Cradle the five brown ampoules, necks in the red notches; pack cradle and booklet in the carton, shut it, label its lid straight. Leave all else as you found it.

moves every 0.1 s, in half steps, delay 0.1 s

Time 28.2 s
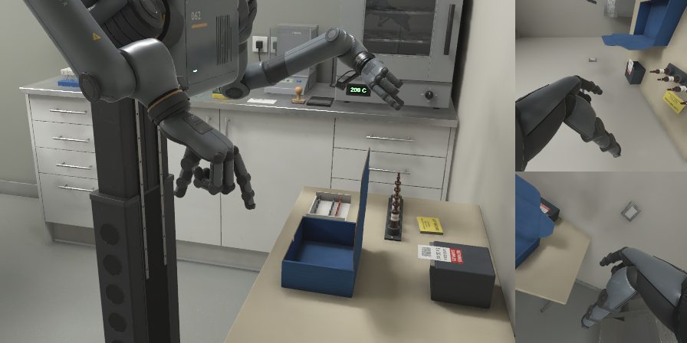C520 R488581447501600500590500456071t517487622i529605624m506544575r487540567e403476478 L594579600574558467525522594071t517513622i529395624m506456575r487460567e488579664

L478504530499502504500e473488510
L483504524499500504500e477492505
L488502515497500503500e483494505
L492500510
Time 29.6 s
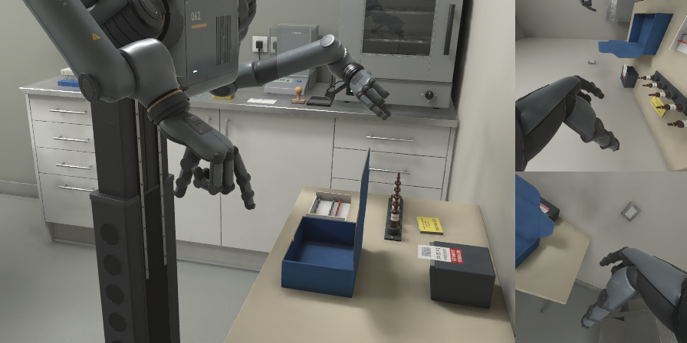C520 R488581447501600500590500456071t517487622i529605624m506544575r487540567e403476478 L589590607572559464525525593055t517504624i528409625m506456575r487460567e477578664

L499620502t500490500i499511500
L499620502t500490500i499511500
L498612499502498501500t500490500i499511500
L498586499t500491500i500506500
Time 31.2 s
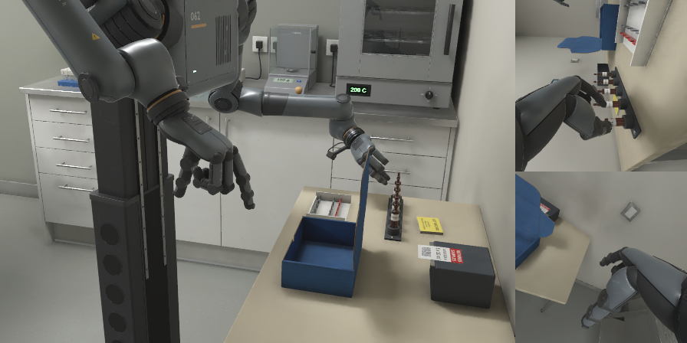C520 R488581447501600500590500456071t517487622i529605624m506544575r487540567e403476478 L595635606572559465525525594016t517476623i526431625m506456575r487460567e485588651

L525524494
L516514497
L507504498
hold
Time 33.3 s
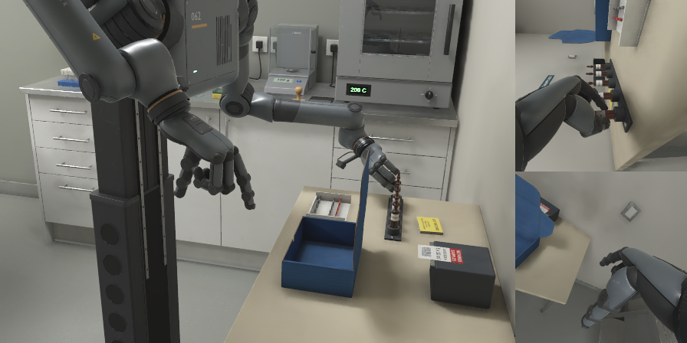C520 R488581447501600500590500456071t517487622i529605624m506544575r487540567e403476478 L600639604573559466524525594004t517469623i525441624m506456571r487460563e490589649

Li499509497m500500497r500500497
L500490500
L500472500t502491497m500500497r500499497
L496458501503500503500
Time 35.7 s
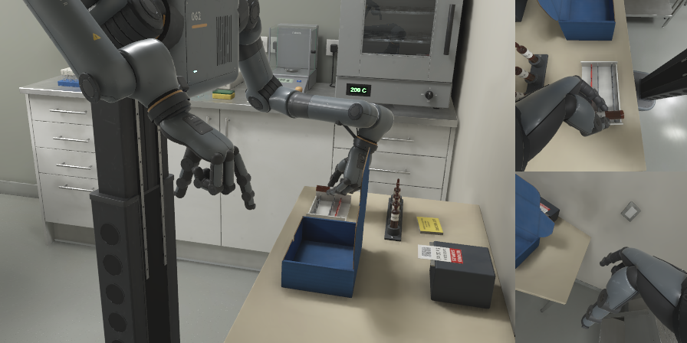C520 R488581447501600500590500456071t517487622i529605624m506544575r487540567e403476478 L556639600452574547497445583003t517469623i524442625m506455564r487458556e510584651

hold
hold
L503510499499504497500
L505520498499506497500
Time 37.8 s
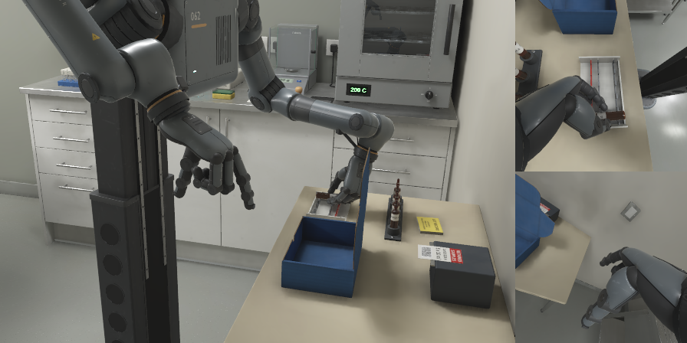C520 R488581447501600500590500456071t517487622i529605624m506544575r487540567e403476478 L556645599453574549498444583008t518472623i525439624m506455564r487458556e511585649

Li501490502
Lt496507501
Lt496508501i501490502
L498502499i501489502
L498490499t496509501
L499474497t496512501i502484501m500501503r500501502
L501452496499500497500t501501500m500501507r500501505e503490514
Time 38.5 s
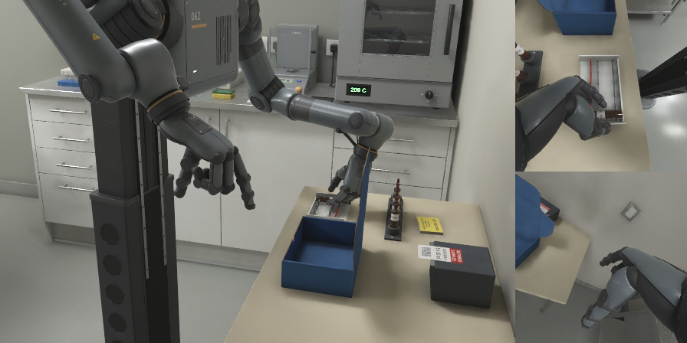C520 R488581447501600500590500456071t517487622i529605624m506544575r487540567e403476478 L556643599453574549498444583020t514479624i526430626m506455564r487458556e511585650

L504438495494502492500t502497500i500500499m500502507r500501508e510476531
L510446495485508478500t503495500i500505500m500500507e496474541
L520462499475514463500i500506500m500500505r500500505
L526474499471516458500i500504500r500500503
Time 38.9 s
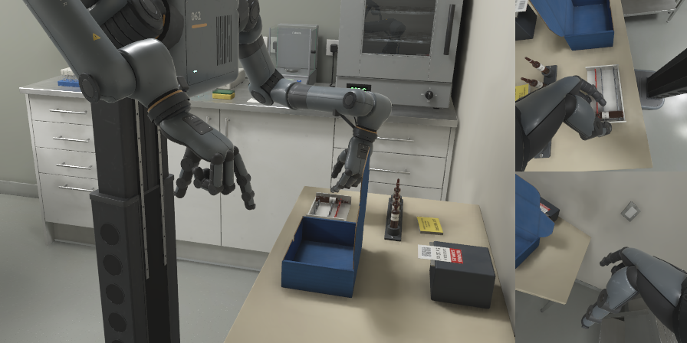C520 R488581447501600501590500456071t517487622i529605624m506544575r487540567e403476478 L558632597465583544495452587018t516477624i526428625m506457572r487459564e512581655

L528480499469516455500
L528482499469516455500
L527482501469516455500
L527484501469516455500
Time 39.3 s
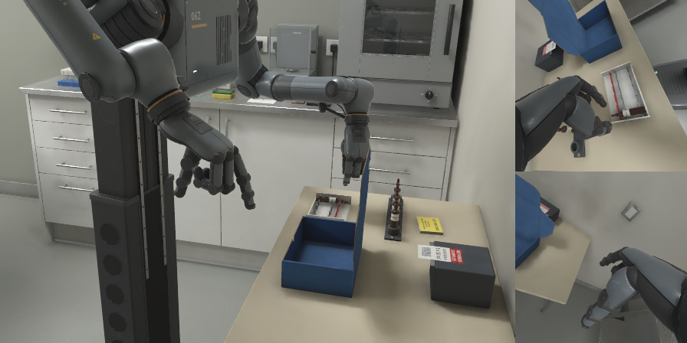C520 R488581447501600501590500456071t517487622i529605624m506544575r487540567e403476478 L566628597501597525493475597016t517477624i526431625m506457574r487459566e501578663

L527488501469516455500
L529494502469516455500e436496507
L532502501469516455500
L534510500469516455500
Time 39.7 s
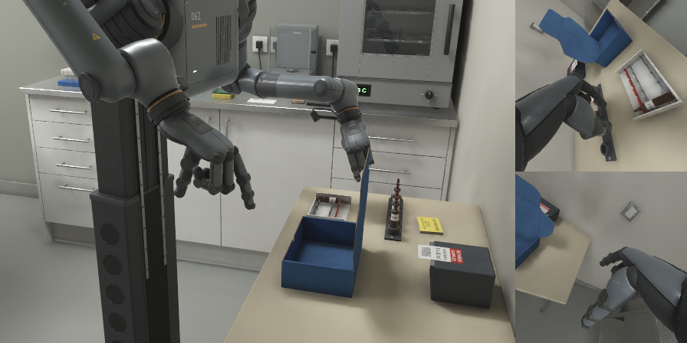C520 R488581447501600500590500456071t517487622i529605624m506544575r487540567e403476478 L573625596535594501501499600016t517477624i526431625m506457574r487459566e487575667

L536516500469516455500
L536522500469516455500e489496502
L538522501471516456500e498510489
L532518501477512462500e500522477
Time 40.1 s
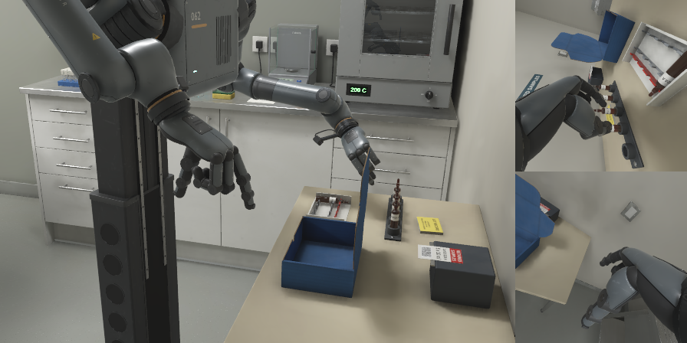C520 R488581447501600500590500456071t517487622i529605624m506544575r487540567e403476478 L582629595563574476516518597016t517477624i526431625m506457574r487459566e481574668

L524510498482508472500e499526472
L511504498491506484500
hold
L500500500
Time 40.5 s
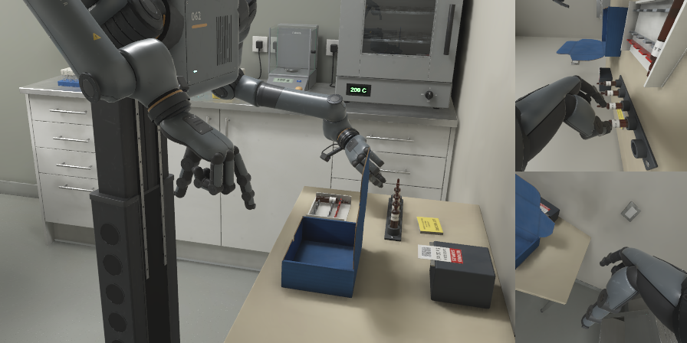C520 R488581447501600500590500456071t517487622i529605624m506544575r487540567e403476478 L587630595573559465525525594016t517477624i526431625m506457574r487459566e481579663

hold
L503502499
L515514495
L529528491
L536532489499500502500
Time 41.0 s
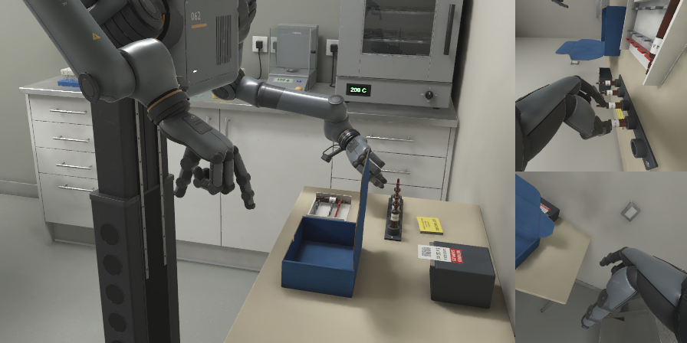C520 R488581447501600500590500456071t517487622i529605624m506544575r487540567e403476478 L588631594573559465525525594016t517477624i526431625m506457574r487459566e482580662

L534530489
L529526491
L521520495
L510510497
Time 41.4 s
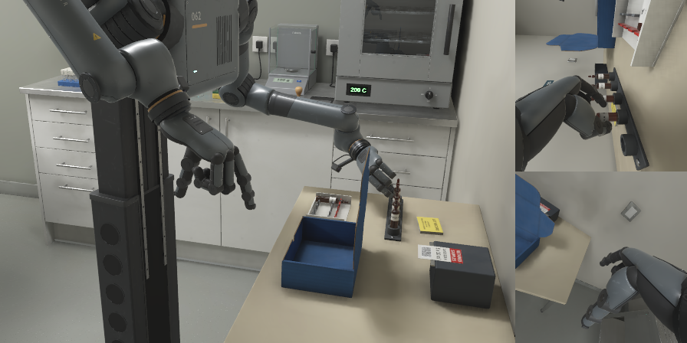C520 R488581447501600500590500456071t517487622i529605624m506544575r487540567e403476478 L596639592572559465525525593016t517477624i526431625m506457574r487459566e491584657

hold
hold
Lt500498500i500503500
Lt500495500i500505500
Li500506500
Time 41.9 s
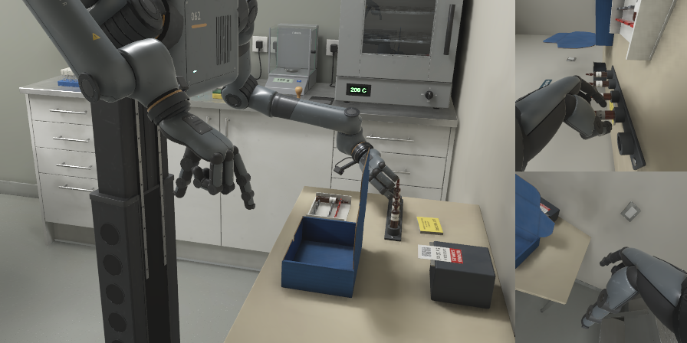C520 R488581447501600500590500456071t517487622i529605624m506544575r487540567e403476478 L596639592572559465525525594016t517476624i525431625m506457574r487459566e491584656

Lt500495500i500506500
Lt500496500i500506500
Lt500496500i500506500
Lt500495500i500506500
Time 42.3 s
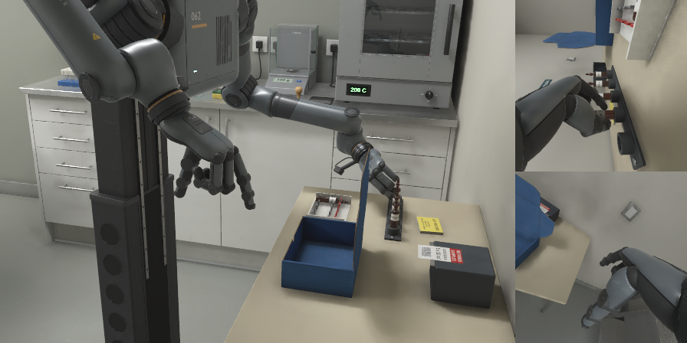C520 R488581447501600500590500456071t517487622i529605624m506544575r487540567e403476478 L597639592572560465525525594007t517471624i525438625m506457574r487459566e491584657

Lt500497499i500503499
Lt501493498i500507497m500500499r500500499
Lt501490497i499510496m500500497r500500497
Li499510496
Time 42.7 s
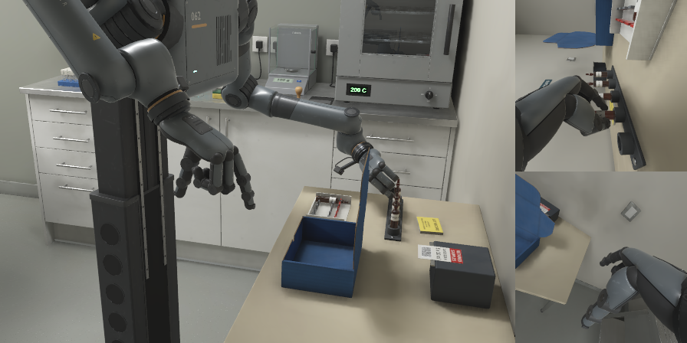C520 R488581447501600500590500456071t517487622i529605624m506544575r487540567e403476478 L596639592572560465525525594005t516470624i525441625m506457574r487459566e491584657

Lt502489497i499511496m500500497r500500497
Lt502489497m500500497r500500497
Lm500500497
Lm500500497r500500497
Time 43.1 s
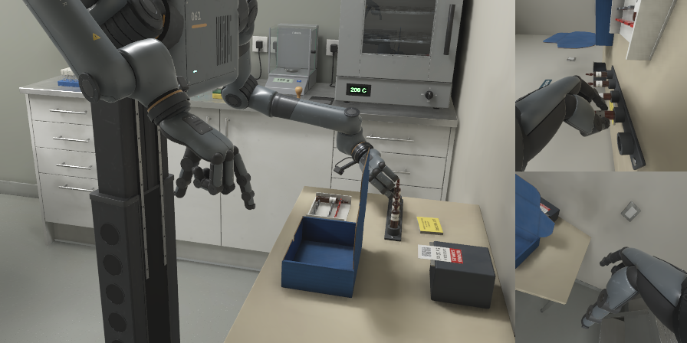C520 R488581447501600500590500456071t517487622i529605624m506544575r487540567e403476478 L596639592572560465525525594003t516469623i525442625m506456570r487459562e491584657

L502496501
L501482503m500500497r500500497
L499464502
L492454499501502509500
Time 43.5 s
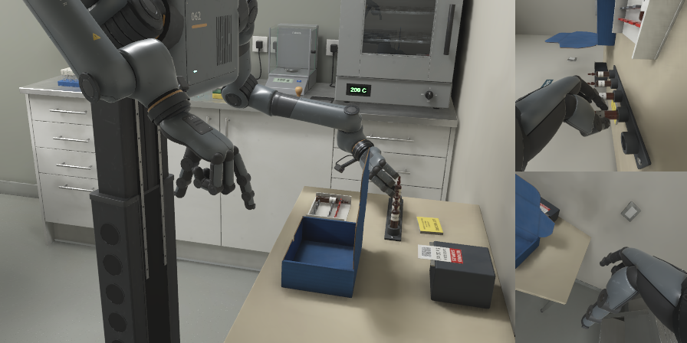C520 R488581447501600500590500456071t517487622i529605624m506544575r487540567e403476478 L597637592572560465525525594003t516469623i525442625m506456567r487459559e491584657

L483452494500504517500t503489497m500499498r500499498
L468464489501508532500
L456482482500512547500e532464535
L452490481500514553500m500499499r500498499e539468527
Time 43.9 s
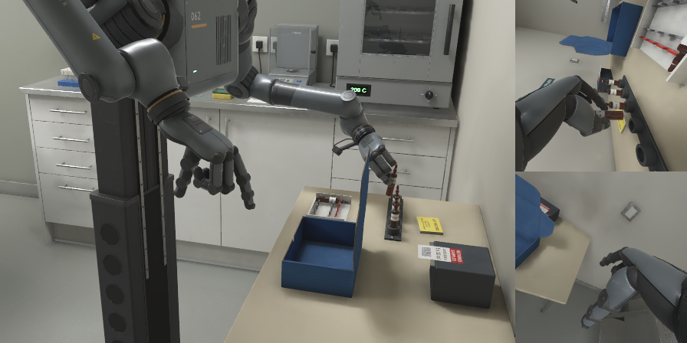C520 R488581447501600500590500456071t517487622i529605624m506544575r487540567e403475478 L589628589554575462524530592004t516469623i525442625m506455564r487458557e494576666

L452492481500514553500e541476517
L451492478500514553500
L452494479500514553500
L452502481499514555500
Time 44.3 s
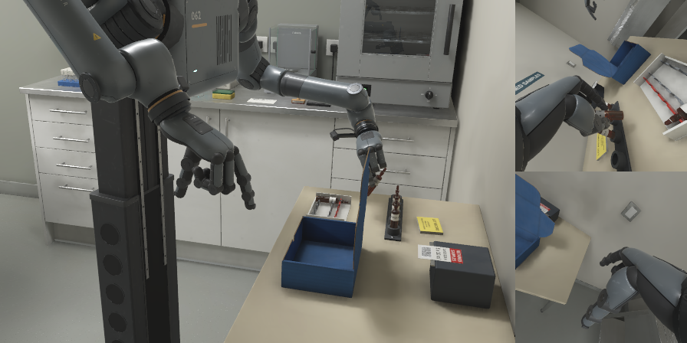C520 R488581447501600500590500456071t517487622i529605624m506544575r487540567e403475478 L579627585522588458520538590004t516469623i525442625m506455564r486457556e501573668

L452510481499514555500
L452516479500514553500
L452524479500514553500
L452530479500514553500
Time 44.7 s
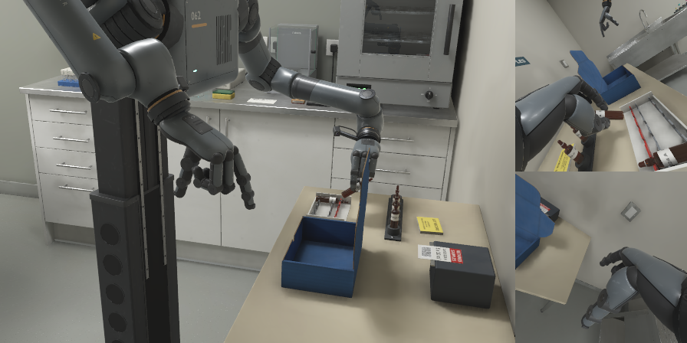C520 R488581447501600500590500456071t517487622i529605624m506544575r487540567e403475478 L567630581481588457512545588004t516469623i525442625m506455564r486457556e509573666

L452532479500514553500
L451532478500514553500
L451532478501514551500
L460526481500512540500
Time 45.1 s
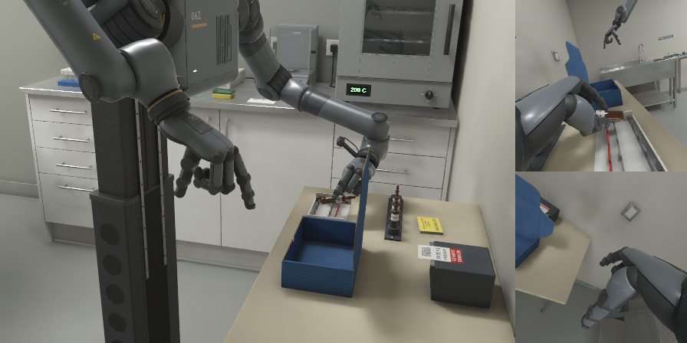C520 R488581447501600500590500456071t517487622i529605624m506544575r487540567e403475478 L553637575439570462501549587004t516469623i525442625m506455564r486457556e517579654

L472520488501508528500
L485510495501504515500
hold
hold
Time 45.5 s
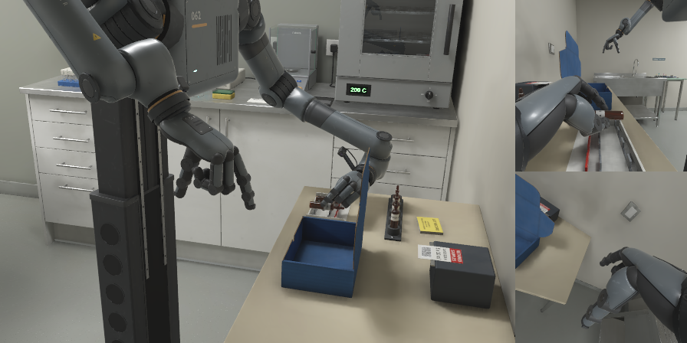C520 R488581447501600500590500456071t517487622i529605624m506544575r487540567e403475478 L549640574429560465498549587004t516469623i525442625m506455564r486457556e519581649

hold
L499510496500502500500
L497520490
L499522491502502501500
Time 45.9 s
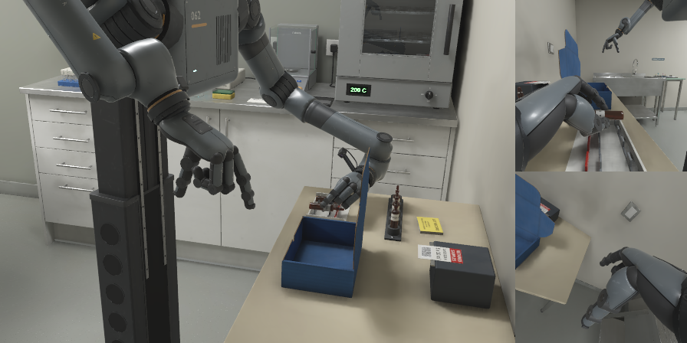C520 R488581447501600500590500456071t517487622i529605624m506544575r487540567e403475478 L549641573428560465499549587004t516469623i525442625m506455564r486457556e520582649

L499518496
L500514500
L499512502t503491498i499508498
L498508499t501497499i500503499
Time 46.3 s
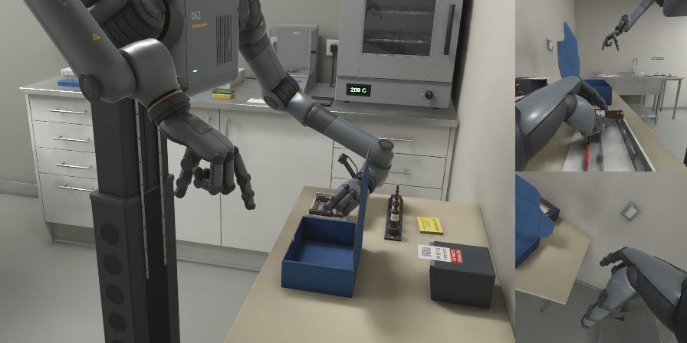C520 R488581447501600500590500456071t517487622i529605624m506544575r487540567e403475478 L549644572428560466499548588004t517469623i525441625m506455564r486457556e521583645

L497506497t499501500i500500499
L499502497t498503500i500500499
L499500497t498503500i500499500
Lt498503500i500498500
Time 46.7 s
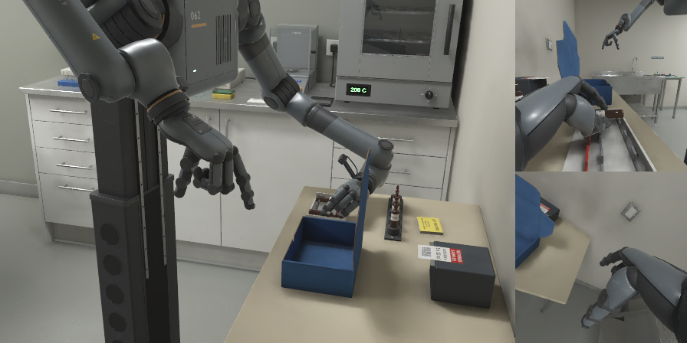C520 R488581447501600500590500456071t517487622i529605624m506544575r487540567e403475478 L548645572428561466499548588006t518470624i525440624m506455564r486457556e521583645

L498502499t499505500i501495501
Lt498505500
Lt498506500i500497500
Lt498506500
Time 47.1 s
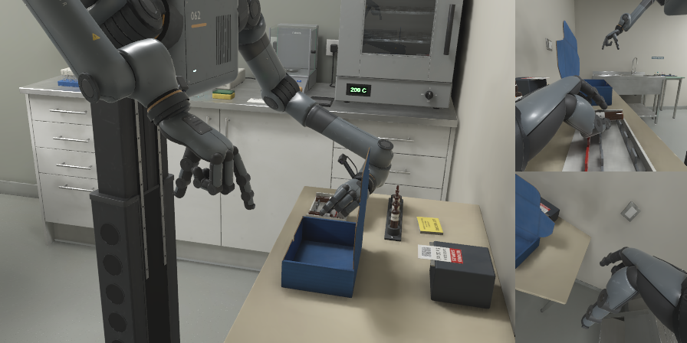C520 R488581447501600501590500456071t517487622i529605624m506544575r487540567e403475478 L548644571428561466499548588010t517471623i525436625m506455564r486457556e521583645

L499502502t498506500i500500499
L499490502t498506500
L499474502t497509500i500497500m500501502r500501502e498490523
L501450503499498497500t499506500i500495501m500501506r500501505
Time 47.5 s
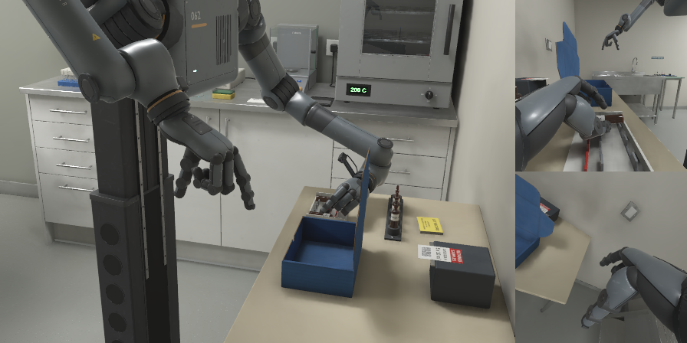C520 R488581447501600500590500456071t517487622i529605624m506544575r487540567e403475478 L548643571428561466499548588015t516477623i525436624m506455564r486457556e521583646

L507436505497498490500t501500500m500502507
L516446508497492471500t502497500m500501507r500501505
L526464509499488455500i500499500m500500505r500501505
L531474513499486449500m500500504r500501505
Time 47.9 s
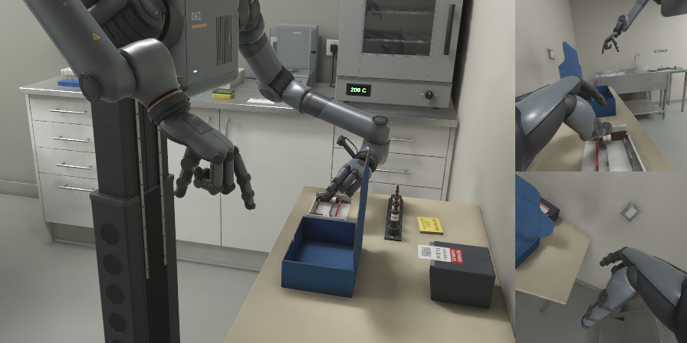C520 R488581447501600501590500456071t517487622i529605624m506544575r487540567e403476478 L552631573444574462504548588017t516478623i526431625m506457572r487459563e516577658

L533478514498486446500r500501504
L531482513499486444500
L532482511499486444500
L531484513498486446500
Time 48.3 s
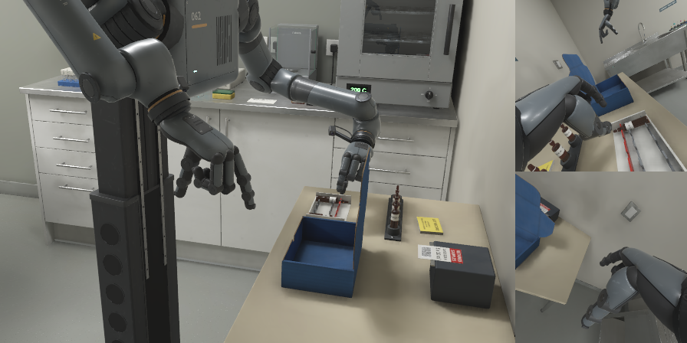C520 R488581447501600500590500456071t517487622i529605624m506544575r487540567e403476478 L561627575482589458514544589017t517477623i526431625m506457575r487460566e507573666

L531486513498484446500
L532494511498484446500
L534502512499486444500
L538510514499486444500e454504503
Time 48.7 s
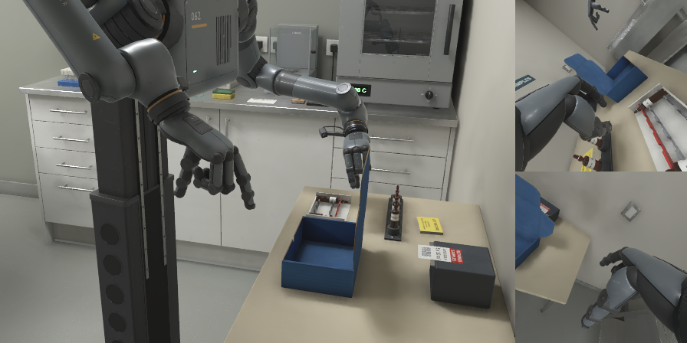C520 R488581447501600500590500456071t517487622i529605624m506544575r487540567e403476478 L568626578519589458520539590017t517477623i526431625m506457575r487460566e499572670

L538516512498486446500
L540520512498486446500
L538520514500486447500
L532518511501488456500
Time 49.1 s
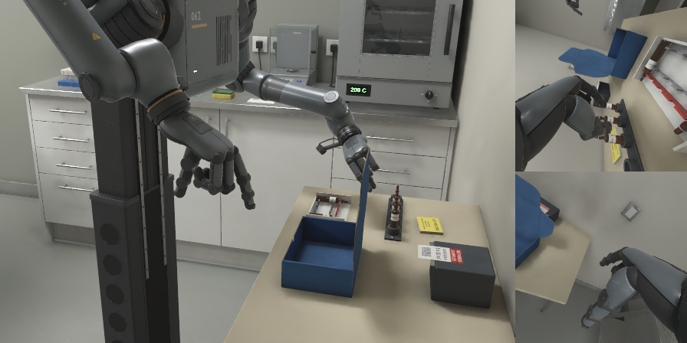C520 R488581447501600500590500456071t517487622i529605624m506544575r487540567e403476478 L579628581557572461525530592017t517477623i526431625m506457575r487460566e489574668

L523514508501490468500
L513506505500494483500
hold
hold
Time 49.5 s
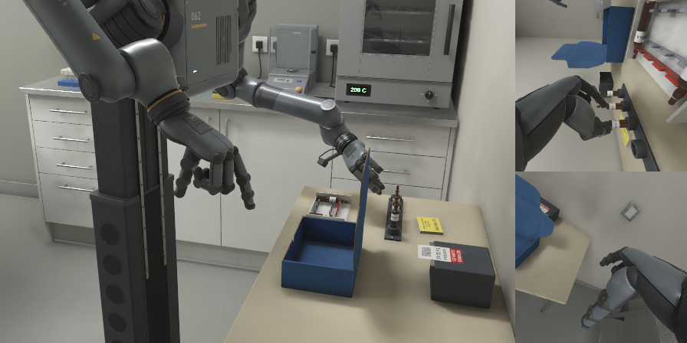C520 R488581447501600500590500456071t517487622i529605624m506544575r487540567e403476478 L583630583573559466524525594017t517477623i526431625m506457575r487460566e483578664

hold
L515514493
L532530488
L536534488
L534530489
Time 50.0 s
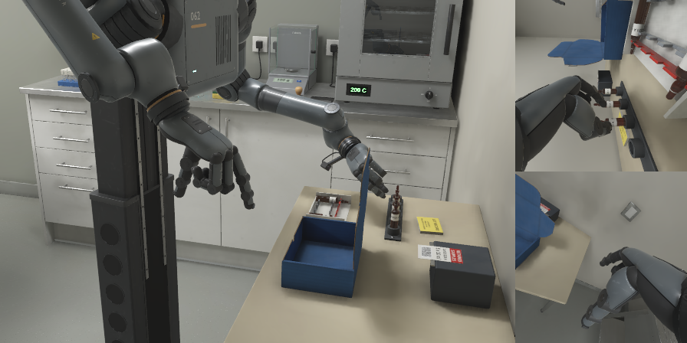C520 R487581447501600500590500456071t517487622i529605624m506544575r487540567e403476478 L587633582573559465524525594017t517477623i526431625m506457575r487460566e487580662

L528524493
L521518495
L511510498
hold
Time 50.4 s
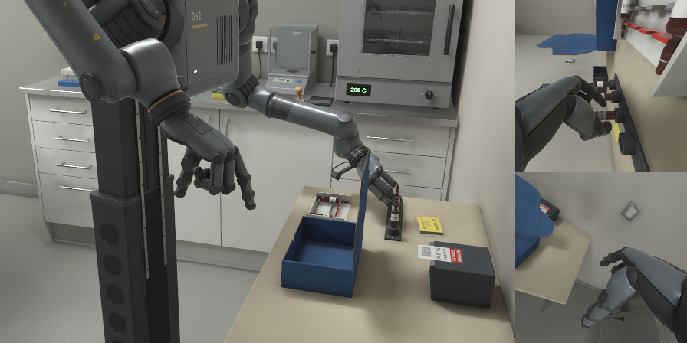C520 R488581447501600500590500456071t517487622i529605624m506544575r487540567e403476478 L593639579573559465524525594017t517477623i526431625m506457575r487460566e493584657

hold
Lt500498501i500504500
Lt500496501i499506500
Lt500496500
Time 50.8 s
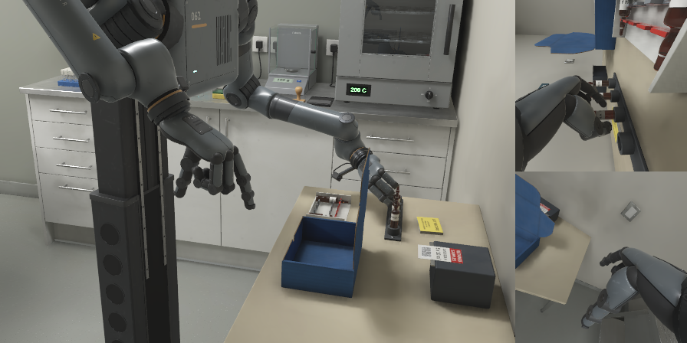C520 R488581447501600500590500456071t517487622i529605624m506544575r487540567e403476478 L594639580573559465524525594015t517476624i525432625m506457575r487460566e493584657

Lt500494500i499506500
Lt500495500i499506500
Lt500495500i499506500
Lt500495500i499507500
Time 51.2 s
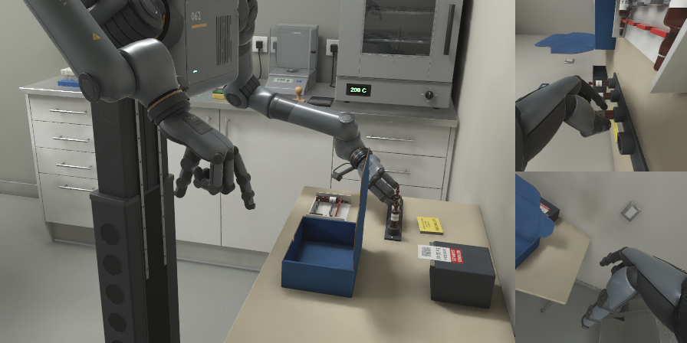C520 R488581447501600500590500456071t517487622i529605624m506544575r487540567e403476478 L594639580573560465524525594006t517471624i525439625m506457575r487460566e493584657

Lt501497499i500504499
Lt501493498i499507497m500500498r500500498
Lt501489496i499511495m500500497r500500497
hold
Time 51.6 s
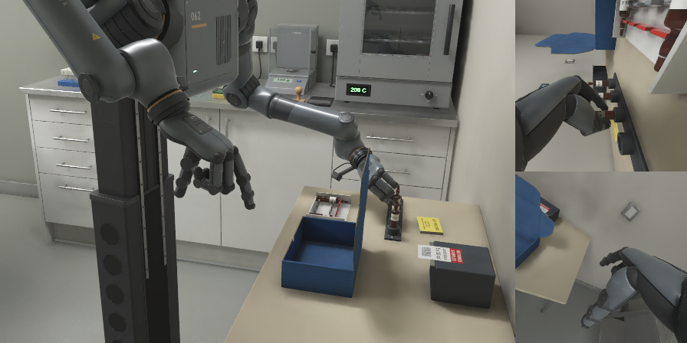C520 R488581447501600500590500456071t517487622i529605624m506544575r487540567e403476478 L593639580573560465524525594005t517470624i525441626m506457574r487460566e493584657

Lt502488497i499511496m500500497r500500497
Lm500500497r500500497
Lm500500497
Lm500500497r500500497
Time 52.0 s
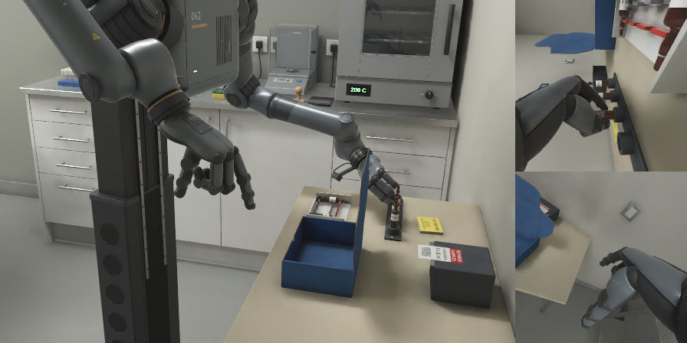C520 R488581447501600500590500456071t517487622i529605624m506544575r487540567e403476478 L594639580572560465524525594004t516469623i524442625m506457570r487459562e493584657

L500498500
L500482500m500500497r500499497
L499464502
L494454504502500505500m500500497r500499498
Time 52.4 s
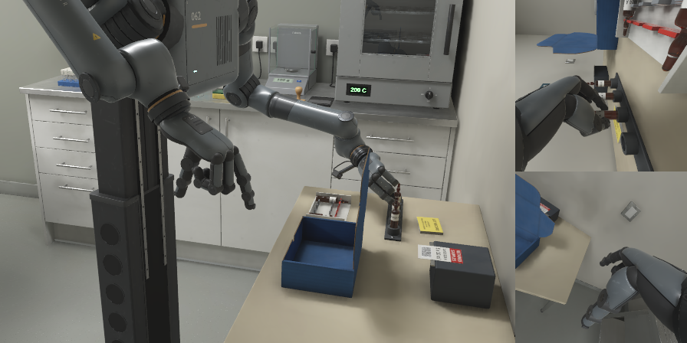C520 R488581447501600500590500456071t517487622i529605624m506544575r487540567e403476478 L594637579572560465524525594004t516469624i524442625m506456567r487459559e493583657

L486452503507498515500
L473464505513496530500
L463480508519494541500t503488497m500499499r500499499
L460488511522492546500
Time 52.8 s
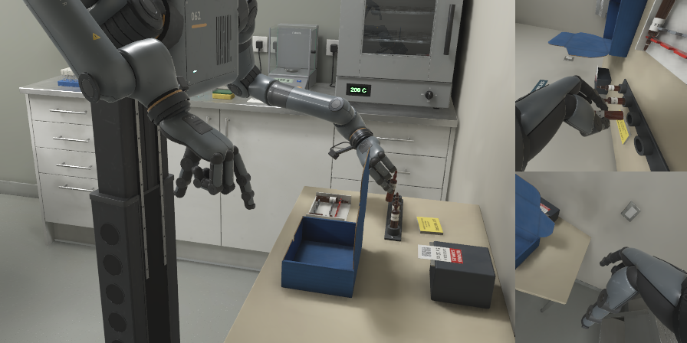C520 R488581447501600500590500456071t517487622i529605624m506544575r487540567e403476478 L589629581562573471519521596003t516469624i524442625m506456564r487458557e494577665

L460490511523490549500
L460492511522490550500
L459494513522490550500
L459500513523492549500
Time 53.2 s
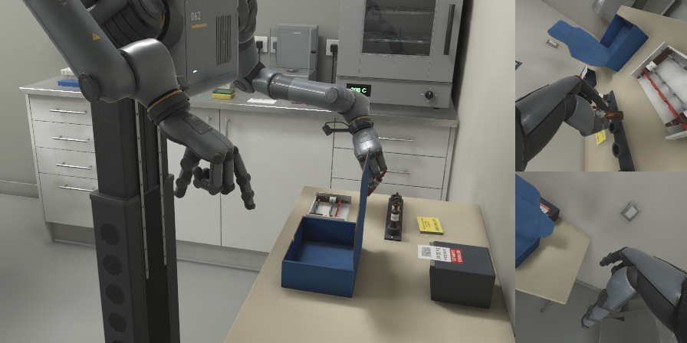C520 R488581447501600500590500456071t517487622i529605624m506544575r487540567e403476478 L577627584528595491505508600004t516469624i524442625m506456564r486457557e499574668

L462508512523492549500
L462516512521492548500
L460522511521492548500
L461526509523492549500
